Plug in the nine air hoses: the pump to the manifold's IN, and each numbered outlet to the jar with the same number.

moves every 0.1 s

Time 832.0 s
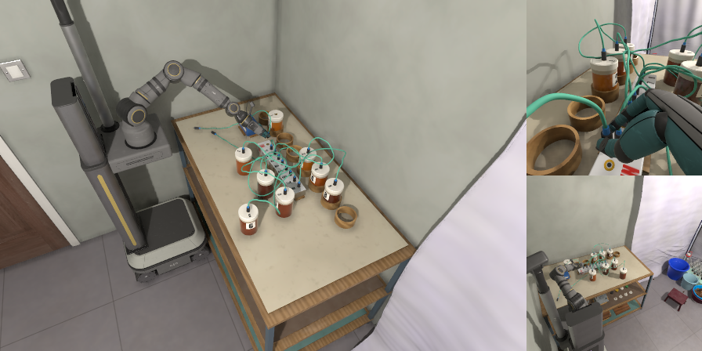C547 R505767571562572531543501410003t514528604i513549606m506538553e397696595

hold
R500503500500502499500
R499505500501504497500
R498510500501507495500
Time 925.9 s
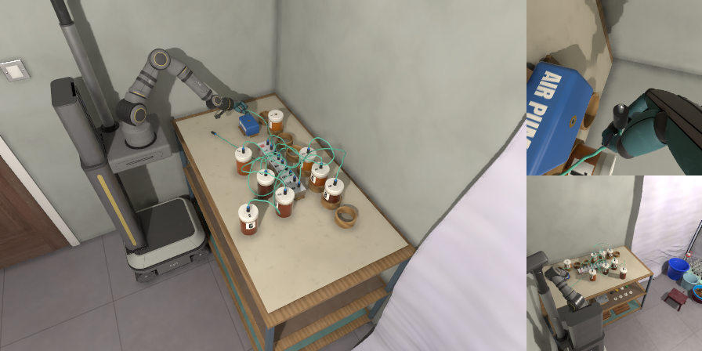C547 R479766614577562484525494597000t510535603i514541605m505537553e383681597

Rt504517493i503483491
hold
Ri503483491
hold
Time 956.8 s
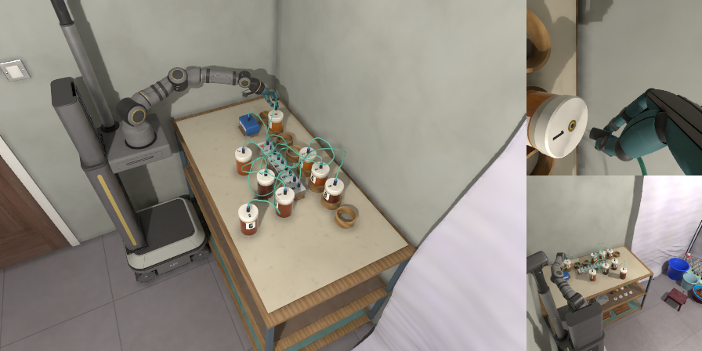C547 R516750608548575454570499572003t515528605i514548607m505538552e400706597

R500502500499500498500
R499504501498500496500t501516495
R499507501497500495500
R499508501497500495500
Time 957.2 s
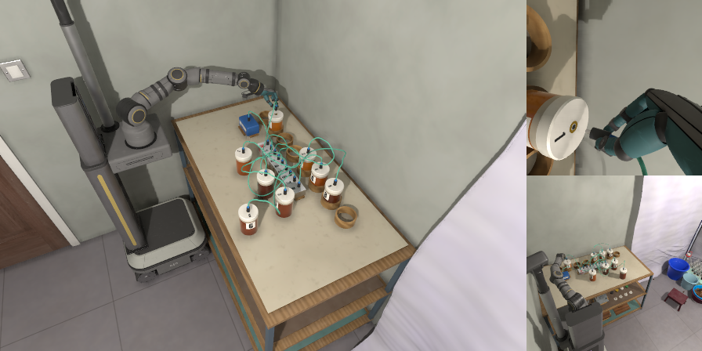C547 R515751609550573453570498572003t515528605i514548607m505538552e398707599

R499510500497500496500
R499510500
R500509500
R500506500
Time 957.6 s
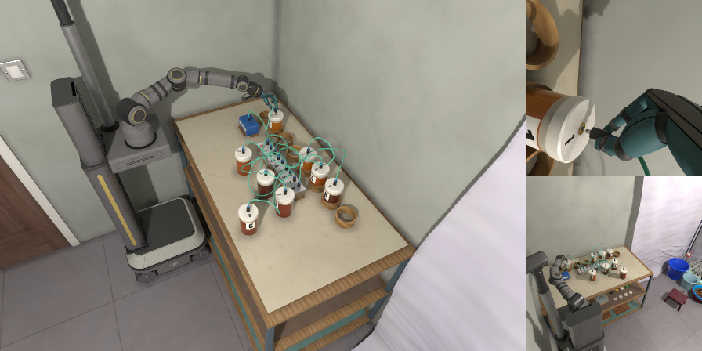C547 R515755609553569451570498572003t515528605i514548607m505538552e397709600

R500505500
R500504499
R500504499
hold
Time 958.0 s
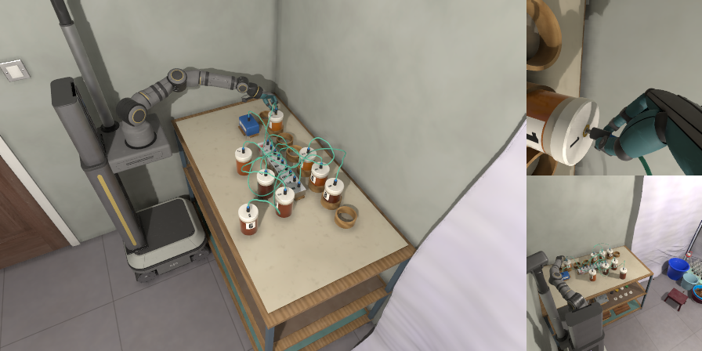C547 R515756609553569451570498572003t515528605i514548607m505538552e397709600

R500503499t502517494i502483494
Rt502520492i502480492
Rt503522491i502477491
Rt503523490i502473488
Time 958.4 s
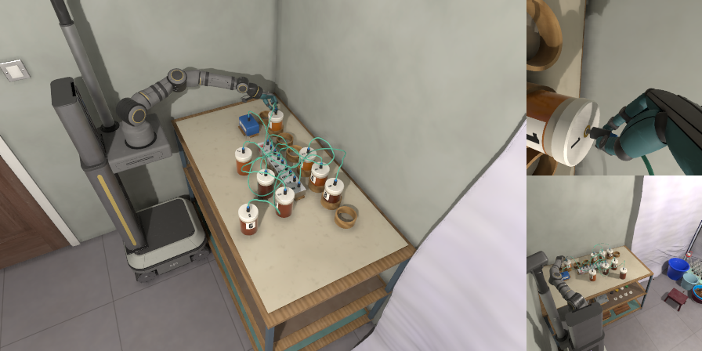C547 R515756609553569451570497572002t515529605i516549607m505538552e397709601

Rt503525489i503471486
Rt504527487i505469485
Ri506470486
Ri506471486
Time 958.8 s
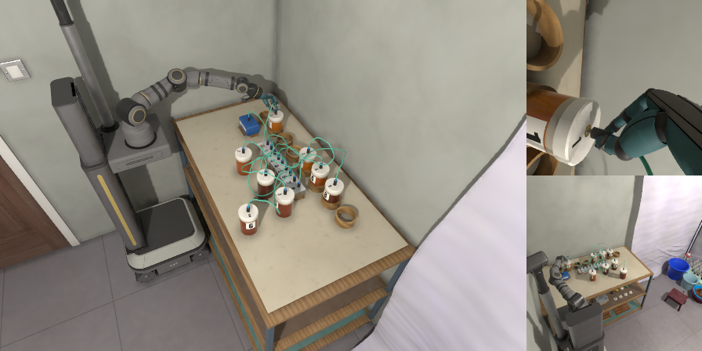C547 R515756609553569451570498572002t516529605i513548607m505538552e397709601

hold
hold
hold
hold
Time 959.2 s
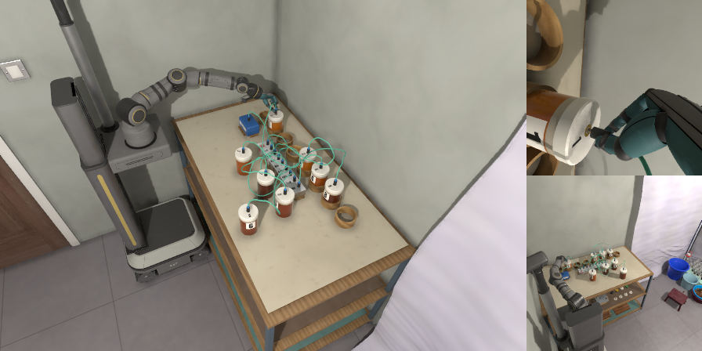C547 R515756609553569451570498572002t517529605i513548607m505538552e397709601

hold
R501502500
R501503499
R501504499
R501505499
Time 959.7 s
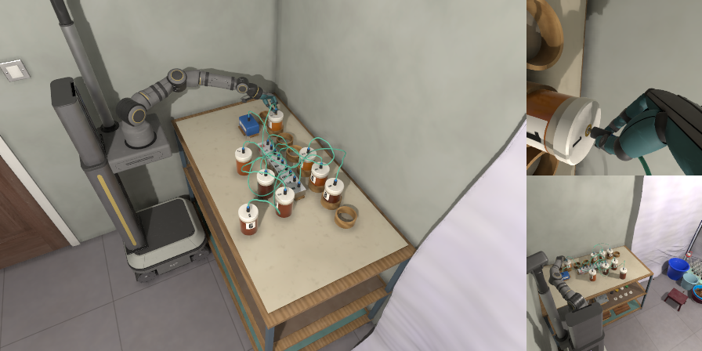C547 R515756609553569451570498572002t517529605i513548607m505538552e397709600

R501506500
hold
hold
Rt502527488
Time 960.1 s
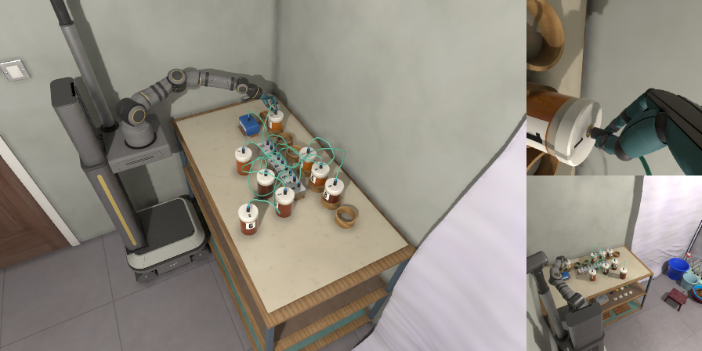C547 R515757609553569451570498572002t516529605i513548607m505538552e397710601

hold
hold
R501507499t502528487i506470485
R501509499t503528487
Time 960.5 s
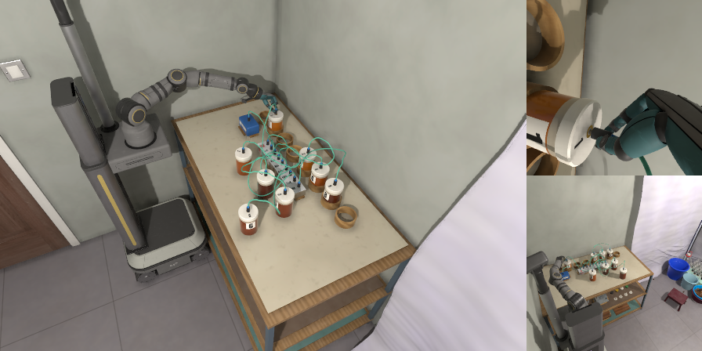C547 R515757609553569451570497572002t515529605i513548607m505538552e397710601

R501511499i506469485
R501513499
R502513499
hold
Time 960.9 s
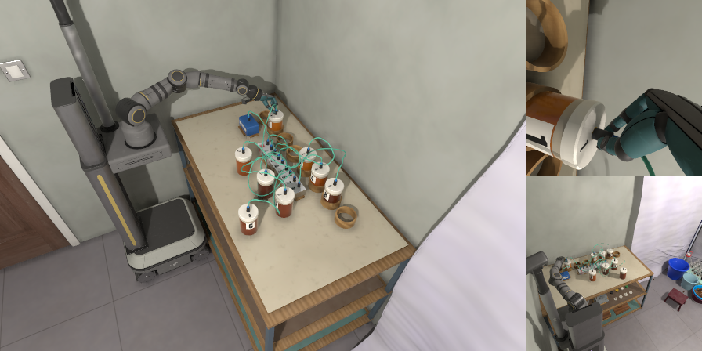C547 R515759609553569451570497572002t514529604i513549607m505538552e398711601

R501506499
R501503499
R501500499
R501498499
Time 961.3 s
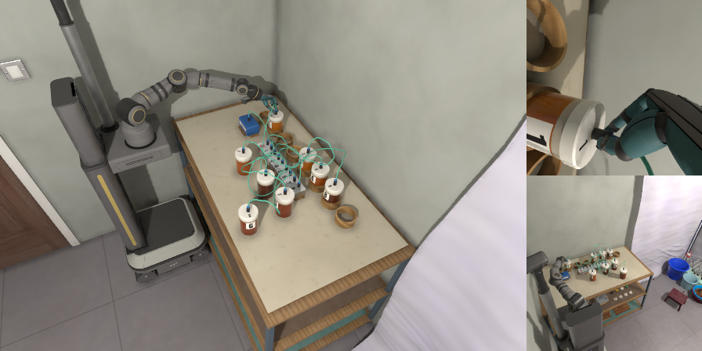C547 R515758609553569451570498572002t514529605i513549607m505538552e398711601

hold
hold
Rt504526489i506472487
Rt503523490i505475489
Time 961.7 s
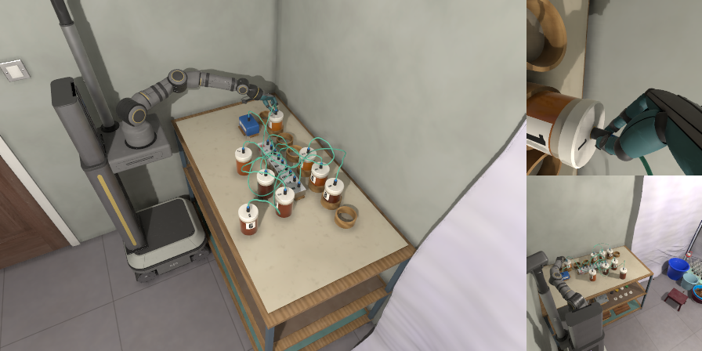C547 R515758609553569451570498572002t515529605i513548607m505538552e398710601

Rt503520492i504478491
Rt503525490i505474489
R500499499t504527488i506472487
R500498499t502522491i504477490
R500500499t501507498i501492498
R500501500t500499500i500501500
Rt500498500
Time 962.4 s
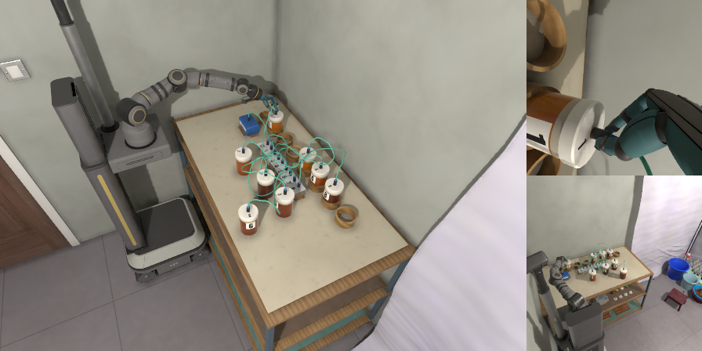C547 R515758609553569451570498572004t515527605i513550607m505538552e397710601

Rt500498500i500502500
R498498501t500498500
R494495504t500495499i499507499m500500502
R490488508t498490499i499513497m500499505
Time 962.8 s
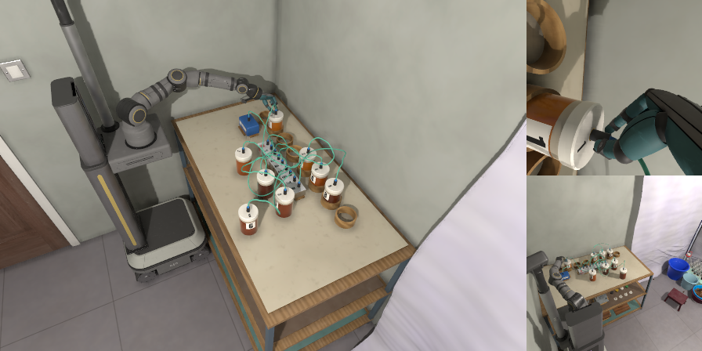C547 R514758610553569451570498572009t515524605i513552607m505538553e397710601

R486481511t498493499m500499504
R482470513t498497500i500506498m500499506
R480461512t499502500i500500501m500500505
R481458507504500497500m500500505
